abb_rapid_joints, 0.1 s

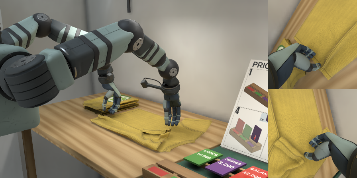R joints 109 0 33 57 32 -35 -45, 609 -80 41, -33 -19 -92, 80 46 -38, 30, tips 13 18 104, 18 61 105, 3 60 105, -11 61 102. L joints 115 23 42 79 50 -21 -34, 549 210 43, -46 1 -89, -89 3 46, 30, tips 13 -18 104, 17 -61 105, 3 -61 105, -11 -61 102. Torso joints 674. Base. Camera -234 -986 465, 59 77 -23, 78 -62 -5
T_ROB_R: MoveAbsJ [109.2,-0.5,33.2,57.1,31.9,-35.1,-44.7], vmax, fine, tool0;
T_ROB_R: g_MoveTo 30.1;
T_ROB_R: Set_thumb [12.6,18.0,104.3];
T_ROB_R: Set_index [17.7,60.9,105.0];
T_ROB_R: Set_middle [3.5,60.5,104.9];
T_ROB_R: Set_ring [-10.6,61.0,102.1];
T_ROB_L: MoveAbsJ [114.8,23.1,41.7,79.3,50.0,-21.2,-34.0], vmax, fine, tool0;
T_ROB_L: g_MoveTo 30.2;
T_ROB_L: Set_thumb [12.6,-18.0,104.3];
T_ROB_L: Set_index [17.4,-60.7,105.5];
T_ROB_L: Set_middle [3.3,-60.9,105.4];
T_ROB_L: Set_ring [-10.5,-61.1,102.1];
Set_torso [673.6];
Set_base [0.0,0.0,0.0];

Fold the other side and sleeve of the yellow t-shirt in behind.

T_ROB_R: MoveAbsJ [109.2,1.4,36.7,58.3,33.5,-31.1,-46.6], vmax, fine, tool0;
T_ROB_R: Set_thumb [12.6,18.1,104.3];
T_ROB_R: Set_index [17.7,60.2,104.8];
T_ROB_R: Set_middle [3.4,60.4,104.9];
T_ROB_R: Set_ring [-10.6,61.1,102.1];
T_ROB_L: MoveAbsJ [115.9,24.2,42.2,81.6,48.8,-17.4,-32.9], vmax, fine, tool0;
T_ROB_L: g_MoveTo 30.1;
T_ROB_L: Set_thumb [12.5,-18.1,104.4];
T_ROB_L: Set_index [17.5,-61.3,105.6];
T_ROB_L: Set_ring [-10.0,-61.2,101.7];
